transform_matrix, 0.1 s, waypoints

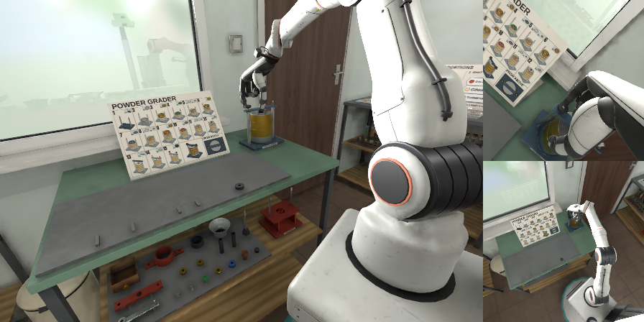R 683 -328 203, 1 -1 -100, 100 -7 1, 49, tips 21 20 176, 21 120 178, 9 62 105, -14 57 93, -30 55 84. Base. Camera 56 403 392, 63 -64 -43, -73 -68 -6
matrix: 0.072 0.997 0.006 0.683 0.997 -0.072 -0.007 -0.328 -0.007 0.006 -1.000 0.203; gripper: 0.049; thumb: 0.021 0.020 0.176; index: 0.021 0.120 0.178; middle: 0.009 0.062 0.105; ring: -0.014 0.057 0.093; little: -0.030 0.055 0.084
base: 0.000 0.000 0.000

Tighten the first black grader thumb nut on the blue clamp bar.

matrix: 0.073 0.997 0.001 0.674 0.997 -0.073 -0.004 -0.337 -0.004 0.002 -1.000 0.203; gripper: 0.046; index: 0.021 0.112 0.178; little: -0.030 0.056 0.084
